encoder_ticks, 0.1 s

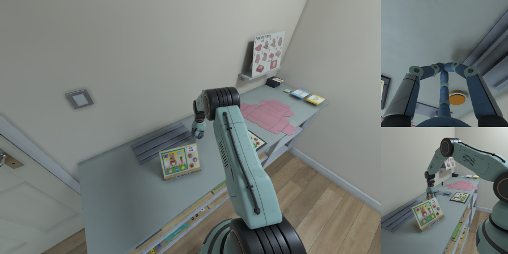R joints 24 56 71 3 48 -27, 560 -256 53, -1 0 -100, 100 2 -1, 5, tips 0 -10 145, 8 4 145, -11 6 145. Torso joints 312. Base. Camera 38 163 769, 60 -41 -68, -56 -83 0
2322,2690,2857,2078,2597,1744,5,0,-10,145,8,4,145,-11,6,145,312,0,0,2048

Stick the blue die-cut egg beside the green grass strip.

2384,2687,2868,2080,2591,1680,0,0,3,137,-9,-5,133,4,-2,134,312,0,0,2048
